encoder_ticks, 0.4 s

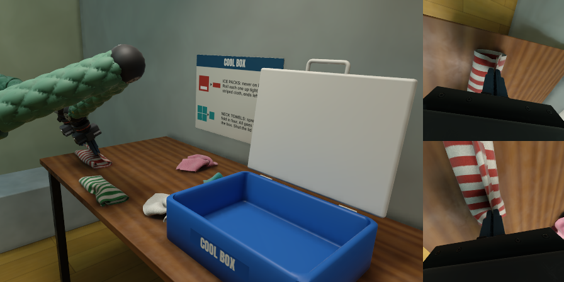R joints 117 28 -121 125 -104 68 18, 657 -33 68, 38 -6 -92, 91 -14 39, 3. L joints 102 49 -106 127 70 -72 -17, 687 144 68, 38 -6 -92, 91 -14 38, 3. Torso joints 531. Camera -76 -1317 525, 74 61 -27, 64 -77 3
3377,2368,675,3474,861,2823,2250,3,3211,2601,844,3488,2847,1224,1855,3,531

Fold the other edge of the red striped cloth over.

3374,2357,670,3511,811,2843,2311,5,3201,2620,839,3536,2785,1224,1897,5,531
